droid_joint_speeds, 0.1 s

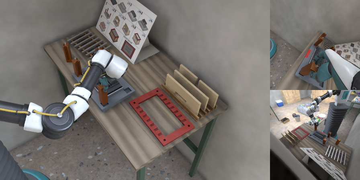R joints 9 66 80 96 -75 -59, 411 -528 149, -1 1 -100, 69 73 0, 25, tips 15 26 124, 24 66 126, 6 66 125, -10 42 56, -22 41 51. Torso joints 405. Base. Camera -371 -807 1071, 65 11 -76, 17 -99 0

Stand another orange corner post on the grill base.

[-0.03, -0.07, -0.02, -0.05, 0.04, -0.03, 0.89, 0.000, 0.000, 0.000, 0.000, 0.000, 0.000, 0.000, 0.000, 0.000, 0.000, 0.000, 0.000, 0.000, 0.000, 0.000, 0.000, 0.000, 0.000, 0.00]
